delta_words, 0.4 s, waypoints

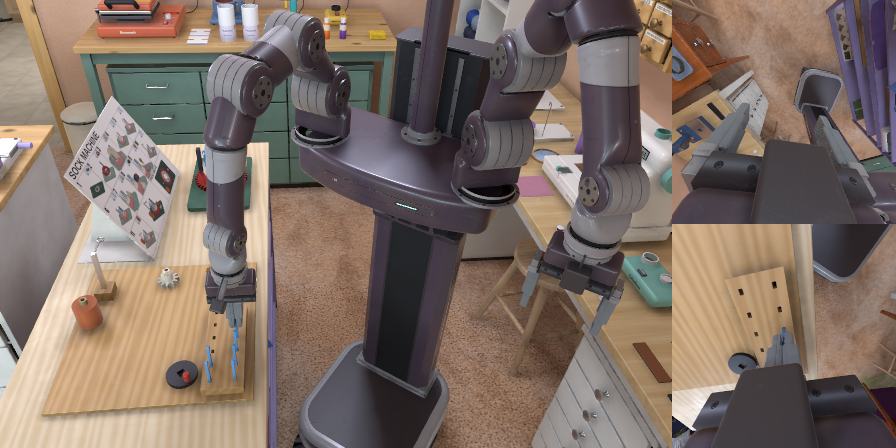R -187 836 734, -1 100 0, 99 1 10, 4. L 359 584 544, 0 100 0, -85 0 53, 94. Base. Camera 1738, 2 62 79, 100 -3 0

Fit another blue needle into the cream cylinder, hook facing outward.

R left 1 up 31 away 2 ccw 1 close 4 L right 0 tipaway 0 B500500500
